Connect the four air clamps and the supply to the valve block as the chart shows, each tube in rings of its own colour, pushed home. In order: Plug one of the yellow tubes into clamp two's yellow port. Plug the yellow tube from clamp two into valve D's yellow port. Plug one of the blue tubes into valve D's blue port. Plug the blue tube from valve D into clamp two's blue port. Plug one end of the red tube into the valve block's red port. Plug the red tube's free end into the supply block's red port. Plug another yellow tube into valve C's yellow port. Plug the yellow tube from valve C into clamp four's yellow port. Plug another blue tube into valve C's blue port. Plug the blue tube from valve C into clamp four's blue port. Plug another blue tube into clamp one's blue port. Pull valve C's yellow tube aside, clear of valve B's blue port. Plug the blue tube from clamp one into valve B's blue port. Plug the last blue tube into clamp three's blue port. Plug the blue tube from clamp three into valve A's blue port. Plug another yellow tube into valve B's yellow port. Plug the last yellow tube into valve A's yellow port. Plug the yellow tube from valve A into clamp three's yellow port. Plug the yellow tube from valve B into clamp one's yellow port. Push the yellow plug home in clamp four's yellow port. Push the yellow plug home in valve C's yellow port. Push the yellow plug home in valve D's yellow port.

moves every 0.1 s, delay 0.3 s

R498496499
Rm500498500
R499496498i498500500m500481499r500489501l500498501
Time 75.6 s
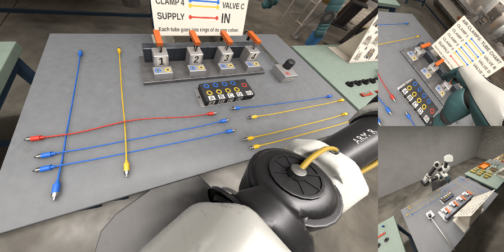C560 R551519325500600501441499581096t515488623i521606624m504606625r487607622l472604602e613532287

Ri496500500m500456485r500458494l502476507
Ri495500500m502445462r502437467l506446496
Rm502459456r503449447l507439468
Ri498500500m502482469r502477457l505461455
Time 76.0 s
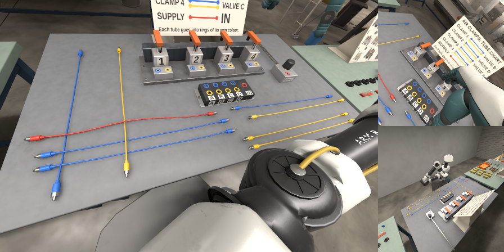C560 R551519325500600501441499581096t515488623i520606624m504594625r487600622l472602603e613532286

Rl501489465
Rm500499494r500500496l500501484
Rm500500495r500500498l500501494
R499494498r500500495l501500497e498501506
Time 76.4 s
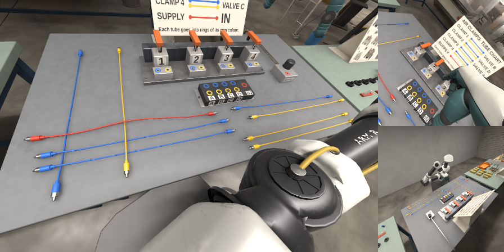C560 R551519325500600501441499581072t515488623i516605624m506544580r490540572l479537570e613532286

R499487497r500500498e498496506
R500479497501500500500r500500498e499488506
R500471497501500500500r500501499e509463477
R498467497e514442453
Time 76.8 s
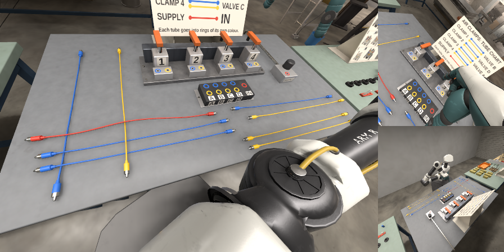C560 R551519325500600501441499581072t515488623i515605624m506544574r490540568l479539560e612533287

R498467497r500500499e509448464
R497473498e503473497
R497476501e502482507
R497476502e502476500
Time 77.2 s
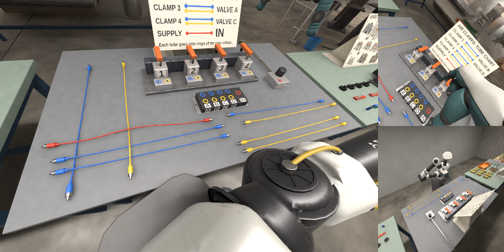C558 R548518329500600501440499580072t515488623i515606624m506544574r490540567l479539560e612528281

R497475501e502472496
R497477499e502477501
R497480500e501487510
R497486501e497506530
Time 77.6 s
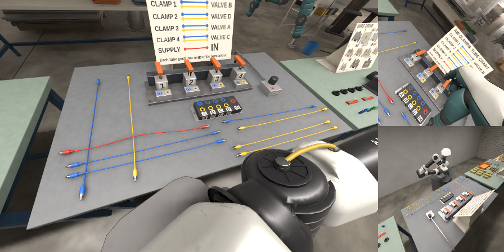C556 R544520334499600501440499580072t515488623i515606624m506544574r490540566l479539560e610526282

R497494502499500500500e496511526
Re497506512
Re499501501
R498496498e500500501
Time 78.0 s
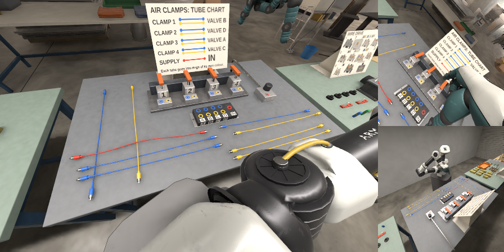C555 R541523338499600501440498580072t515488623i515606624m506544574r490540566l479539560e608529289

Re499501502
hold
hold
hold
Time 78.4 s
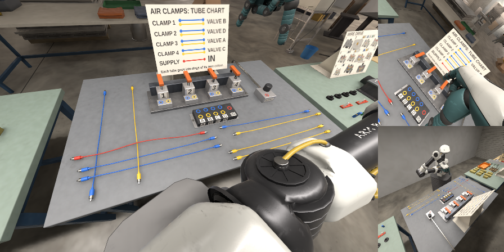C555 R541524338500600500440499580072t515488623i515606624m506544574r490540566l479539560e608530291

R498495504501500500500
R499493511502501502500
R501491521503501504500
R502490532503501506500
R505490543504503507500
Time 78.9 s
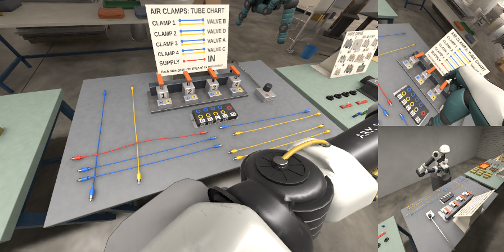C555 R541523339499600501440499580072t515488623i515606624m506544574r490540566l479539560e608529290

R508492552504505508500e485523533
R510499560504506509500e480530540
R513508566502508508500e477531537
R515520569501510507500e475530534
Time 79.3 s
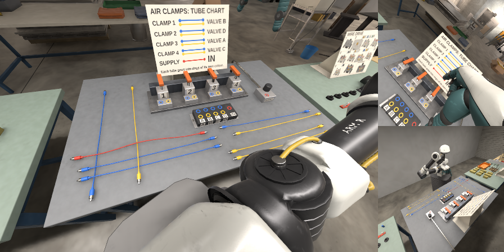C555 R543520354490599506443489582072t515488623i515606624m506544574r490540566l479539560e605533297

R516531569499511505500e473531531
R516544566497511502500e471532528
R515554561495512500500
R512562552493511498500
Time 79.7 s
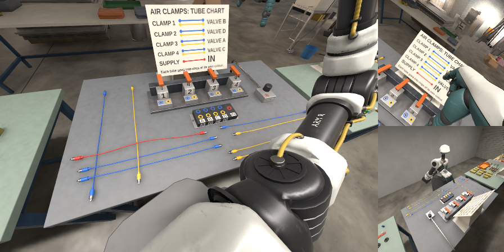C555 R549526382479597509455482588072t515488623i515606624m506544574r490540566l479539560e596545312

R509567542492510496500
R507566532491508494500
R505561522492507493500
R502551514493505494500
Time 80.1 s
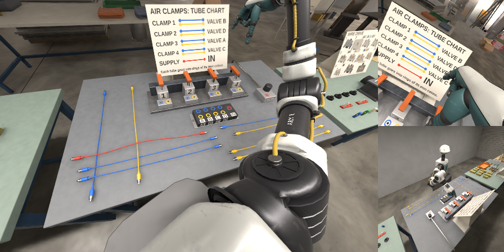C555 R554550406479598503469491595072t515488623i515606624m506544574r490540566l479539560e584559323

R501540508494503495500
R500525503496502496500
R500511500
hold
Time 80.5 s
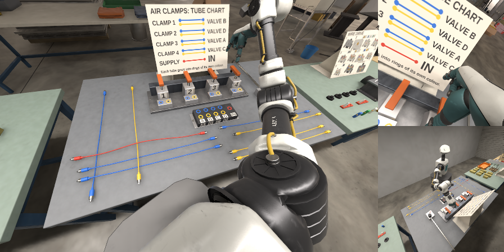C555 R557575415487599492477505597072t515488623i515606624m506544574r490540566l479539560e574569327

hold
hold
hold
hold
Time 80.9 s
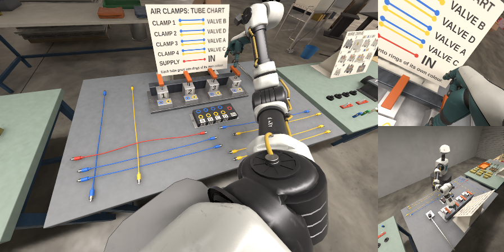C555 R557580415489599490478508597072t515488623i515606624m506544574r490540566l479539560e571572328

hold
R499496496
hold
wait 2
R489499500502497500500t500505501i500495501
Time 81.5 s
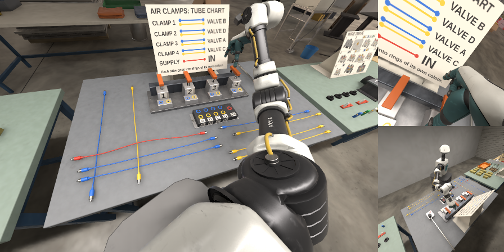C555 R557580415490599490478507597072t515488623i515606624m506544574r490540566l479539560e571572328

R477499502504493499500t500512501i500489501
R470497503508489496500t500513501i500487501
R471495503510487495500t500511498i500486494
R479497503511487493500t500510493i500487487
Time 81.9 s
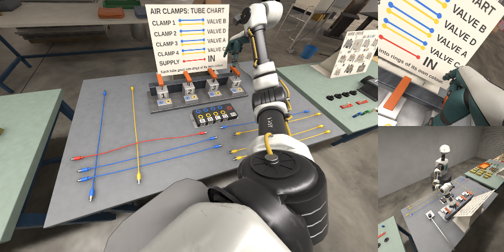C555 R554580415490599492476506597067t515491624i515602625m506544574r490540566l479539560e571572328

R489500504511488492500t500513484i500488483
R497505506510490492500t501511485i501490489
R502507507508492493500t501511489i501490495
R503506504504495495500t501511496i501490499
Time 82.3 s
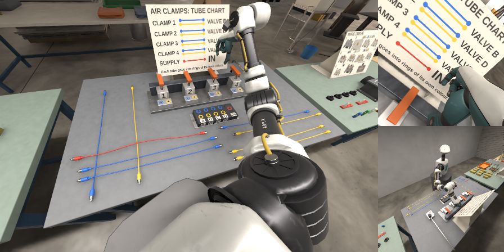C555 R544579418499600505459496591041t515507620i516582616m506544574r490540566l479539560e567576329

Rt501508498i501494499
Rt500503500i500496500
Ri500498500
hold
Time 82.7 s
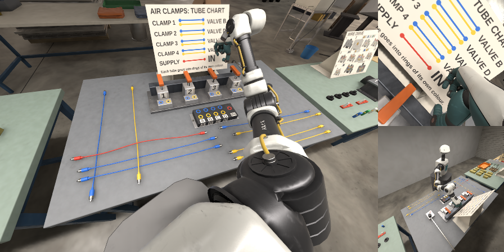C555 R545582421507599513450492586020t517522607i517569608m506544574r490540566l479539560e567578328

Rt500503500 B496499495
Rt500501499i500498499 B488495485
Rt501504498i501495498m500500499r500500498l500501498 B477491471
R505496496501500501500t500500499i500499500m500500501r500501500l500501500 B466488459
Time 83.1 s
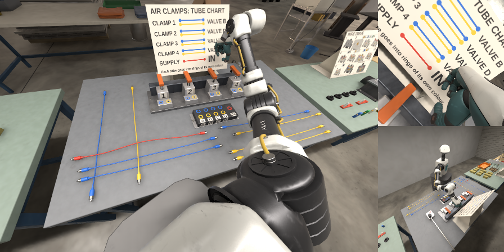C555 R545582421507599513450492586017t517523607i517567608m506543574r490540566l479539560e567578328

Rt500503499i500497499m500500499r500500499l500500499 B458486449
Rt500501501i499502501m500500501r500500501l500500501 B453485443
B451485440
B452485441
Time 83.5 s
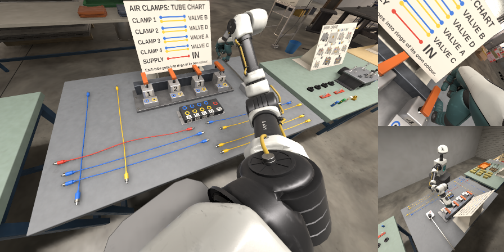C555 R546582420507599513450492586013t517526606i518565607m506543574r490540566l479540559e566578328

Ri500501500 B456486446
B464488456
B474491467
B485494481
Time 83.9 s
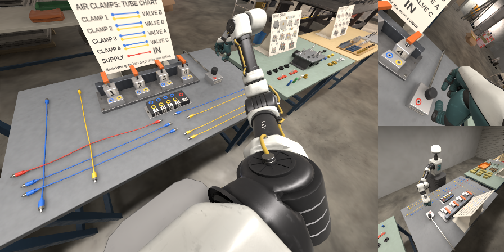C555 R545582421506599514450491586012t517527606i517566608m506543574r490540566l478539560e563578330

hold
hold
hold
hold
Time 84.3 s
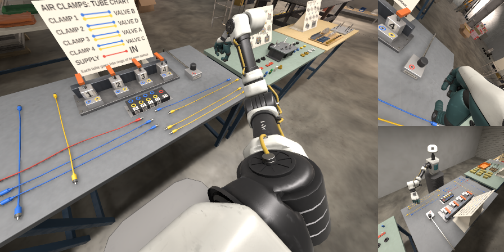C555 R544582421506599514450491586013t517527607i517567608m506543574r490540566l478539560e565578329

hold
hold
hold
hold
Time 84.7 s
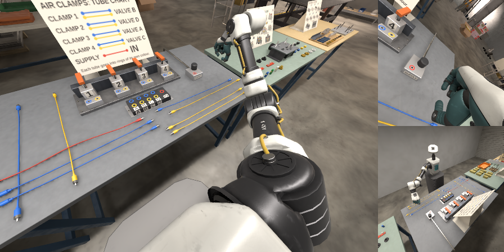C555 R545582421506599514450491586013t517527607i517567608m506543574r490540566l478539560e567578327

R507507504501499496500
R517517509503499492500
R525526513504498488500
R531531514505498485500
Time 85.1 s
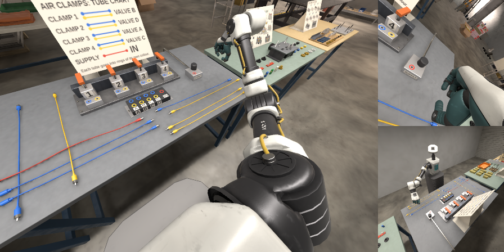C555 R545582421507599514449491586013t517527607i517567608m506543574r490540566l478539560e567578327

R536536515506497482500
R539539514506497481500
R541537513506496482500
R540531510506496485500
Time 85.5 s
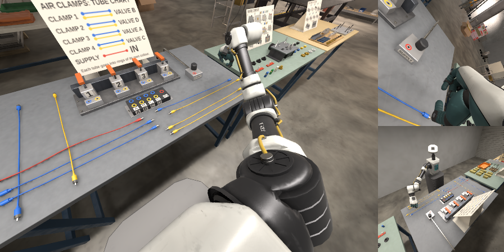C555 R557594428524595520446496584013t517527607i517567608m506543574r490540566l478539560e567580327

R539523507506496489500
R537516504506497493500
R533509503506498496500
R526505501505499498500
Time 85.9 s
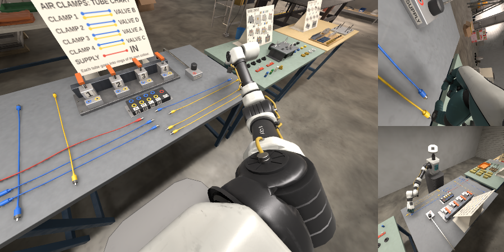C555 R574609434544585529441503581013t517527607i517567608m506543574r490540566l478539560e568584324

R515501499
R505499498
R499498498501500500500
hold
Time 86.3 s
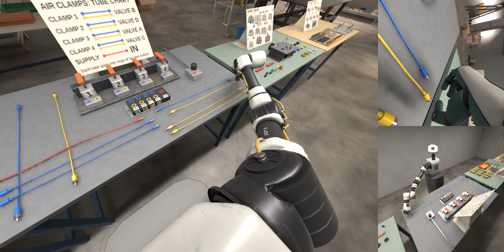C555 R587614436548580536439501579013t517527607i517567608m506543574r490540566l478539560e573583322

hold
R500507497500499500500
R500517497500498500500
R499522497
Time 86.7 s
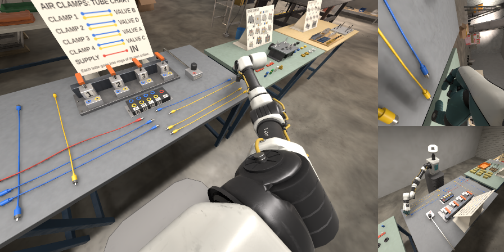C555 R588614436548580536439500579013t517527607i517567608m506543574r490540566l478539560e574583321

R499519497t500505500i500495500
R499514497
R500509498
R500504498i501495500
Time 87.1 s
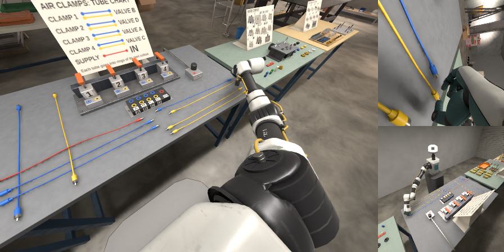C555 R587621436547580537438500578013t517528607i517567608m506543574r490540566l478539560e573585321

Ri500495500
Rt501501500
Rt501503500i501495500
Rt500504500i500500501
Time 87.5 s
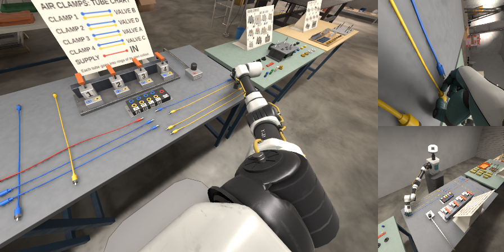C555 R588625436547580538438500578005t517532607i518561608m506543574r490540566l478539560e572587321

Rt501503498i501497498m500500499r500500499
R500502497t502510494i502490494m500500497r500500497l501500498
Rt502516490i503483489
Rt502517490i503482489m500500497r500500497l501500497
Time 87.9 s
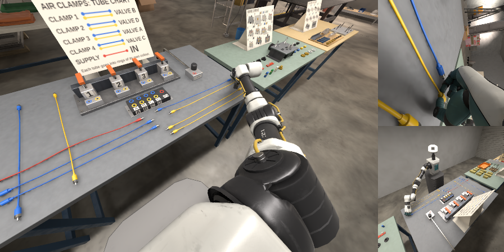C555 R588624437547580538438500578002t517534607i518559608m506543574r490540566l478539560e572587321

Rt502518489i503482489m500500497r500500497
Rm500500497r500500497l501500498
Rm500500497r500500497l500500498
Rm500500497r500500497l500500498
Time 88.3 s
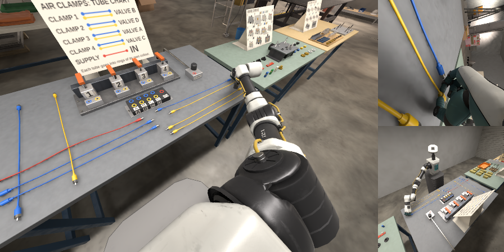C555 R588624437547580538438499578002t518535606i520559607m506543571r490540563l479539557e572587321

hold
R498498497m500500497r500501497l500501498
R495491497499500501500
R487483498500500503500
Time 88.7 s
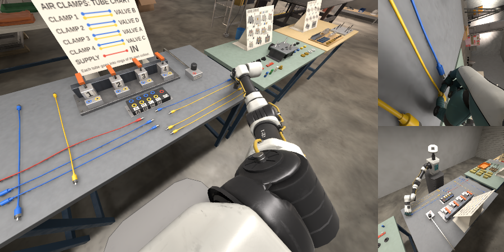C555 R588625437547580538438500578002t518535606i519559607m506543567r490540560l479540554e572587321

R475478497501500505500t502515491i503484490m500501498r500501499l500501498
R462481494501501507500t502511494i502488493r500501498
R450485492501502509500t501508496i501491496m500501498l500501498
R442490489501502512500m500501499r499501499
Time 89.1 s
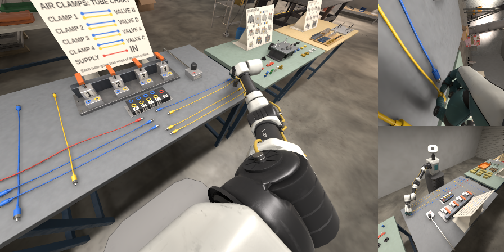C555 R584621436544581537438498578001t517535606i519559608m506543564r490541557l478541553e573586320

R436494486501502515500i500491495r499502500
R436496483501503516500
R436497481501504518500
R437497479501505521500
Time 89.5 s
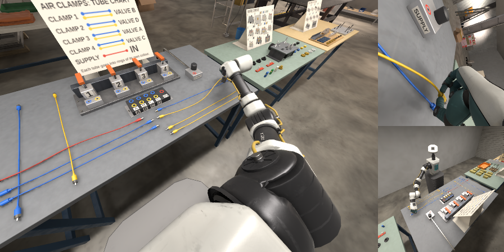C555 R562616433533586538441488580002t518534606i518558608m506545562r490542556l478542551e572590318

R438495478500506524500
R439494479500507526500
R443492482500508527500
R446491484499508528500
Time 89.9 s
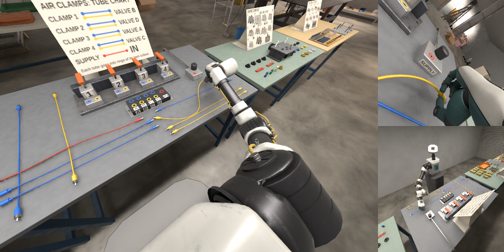C555 R535616425510592537452472583002t518534606i519558608m506545562r490543556l478542550e569598315

R448490486498508529500
R448489487496509529500t501508496
R446488486494509528500
R442486484493508526500
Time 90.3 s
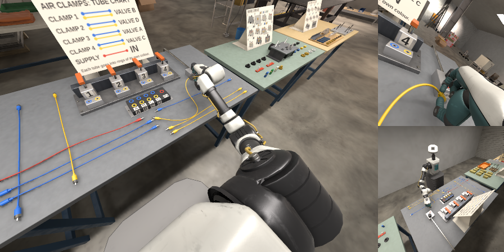C555 R510613418478590537475458587002t518534606i519558608m506545562r490543556l478542550e561606311

R439486481491507523500
R438486478489505520500
R438486477489504518500
R439487478489503516500
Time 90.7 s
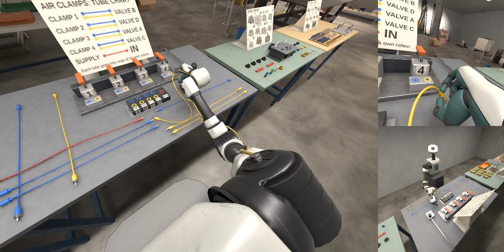C555 R486608412449579534503462593002t518534606i519558608m506545562r490543556l478542550e545614308

R437489479489501514500
R437491480490500512500
R438493480492500511500
R442495481493499509500
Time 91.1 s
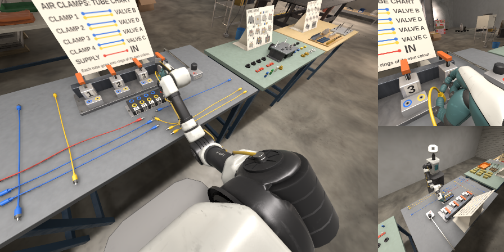C555 R460603403432569525515480597003t518534606i519558608m506545562r490543556l478542550e521616304

R447497481495498508500t501509495i501490495
R455499483496498506500
R462502485497499505500
R470504488498499504500
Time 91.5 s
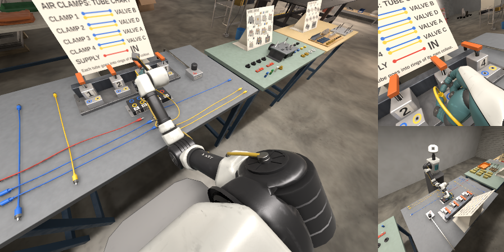C555 R434600395422560516516494599003t518534606i519558608m506545562r490543556l478542550e501612299

R479509490499499503500
R488509493
R495505496
hold
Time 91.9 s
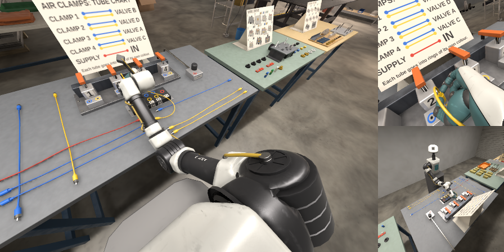C555 R419602389418555512514500599003t517534606i518558608m506545562r490543556l478542550e491609294

hold
hold
hold
hold
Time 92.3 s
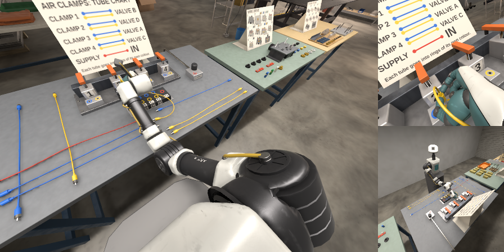C555 R417604388417555512514500599003t517534606i518558608m506545562r490543556l478542550e490609292

R501499499
hold
hold
R500498499
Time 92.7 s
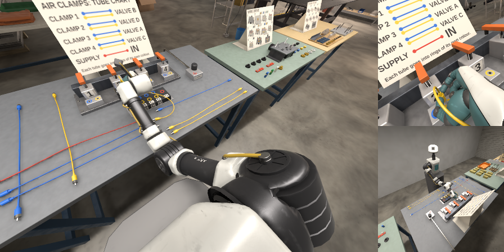C555 R417604388417555512514500599003t517534606i518558608m506545562r490543556l478542550e490609292

hold
hold
hold
hold
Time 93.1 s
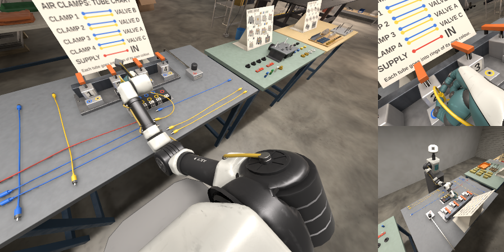C555 R418605389417555512514500599003t517534606i518558608m506545562r490543556l478542550e490609292

hold
hold
hold
hold
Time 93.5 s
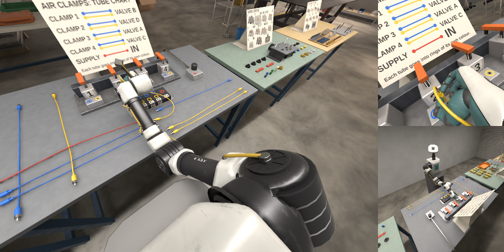C555 R418605389417555512514500599003t517534606i518558608m506545562r490543556l478542550e490609292

hold
hold
hold
hold
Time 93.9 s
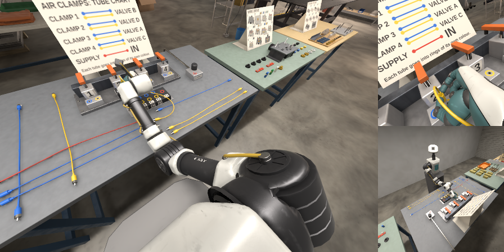C555 R418604389417555512514500599003t517534606i518558608m506545562r490543556l478542550e490609292

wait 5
R502498500502500499500
R503499501503500498500
R503500500
R501502499501500500500
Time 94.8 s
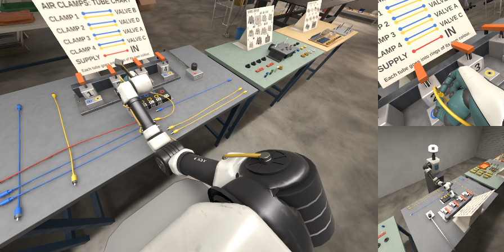C555 R418604389417555512514499599003t517534606i518558608m506545562r490543556l478542550e490609292

R500504499
R500506499
R500506499
R500508498
